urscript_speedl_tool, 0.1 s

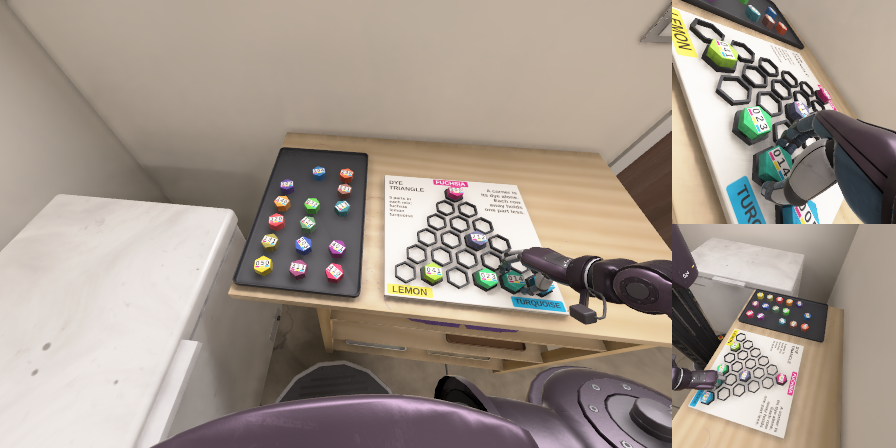R 374 500 210, 0 100 0, -40 0 92, 39, tips 12 13 104, 20 65 105, 6 66 105, -8 34 50, -19 34 46. Base. Camera 1385, 0 82 58, 100 0 0

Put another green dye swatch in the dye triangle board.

speedl(in_tool([0.007, 0.013, -0.092, 0.00, 0.00, 0.00]), a=5)
rq_move(130)
set_thumb([0.000, 0.000, 0.000])
set_index([0.000, 0.000, 0.000])
set_middle([0.000, 0.000, 0.000])
set_ring([0.000, 0.000, 0.000])
set_little([-0.010, 0.011, -0.004])
set_base([0.000, 0.000, 0.00])
